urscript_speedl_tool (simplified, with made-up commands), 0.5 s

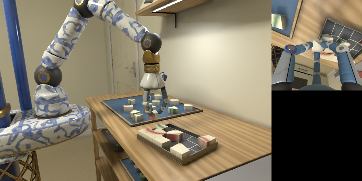R 58 221 703, 0 100 1, 39 1 -92, 25, tips 0 -20 146, 19 10 146, -17 11 146. Base. Camera 310, -1 19 98, 100 4 0

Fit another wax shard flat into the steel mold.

speedl(in_tool([-0.027, 0.041, 0.003, 0.00, 0.00, 0.25]), a=5)
rq_move(237)
set_thumb([0.000, 0.000, 0.000])
set_index([-0.001, 0.002, 0.002])
set_middle([-0.002, -0.001, 0.000])
set_base([0.000, 0.000, 0.000])
